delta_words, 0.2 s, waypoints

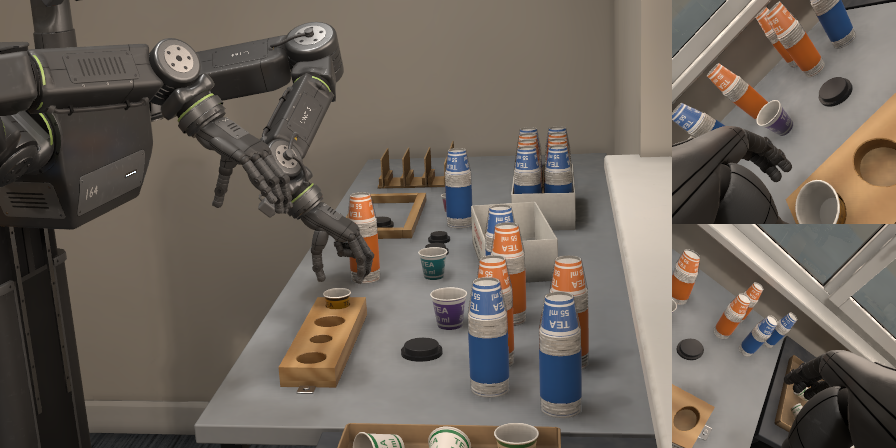R -139 378 1434, 0 100 0, 93 0 -36, 81, tips 13 -10 103, 18 89 104, 3 90 105, -11 90 102, -24 88 86. L -34 575 1686, 0 100 0, -97 0 24, 50, tips 13 -8 105, 20 -71 105, 5 -71 105, -8 -34 55, -18 -33 50. Base. Camera 653, -2 28 96, 100 7 0

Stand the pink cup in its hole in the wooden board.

R right 0 tipaway 0 L right 33 up 29 away 34 ccw 5 open 1t500501500i500499500m500499500r500500501l500500500 B500500500
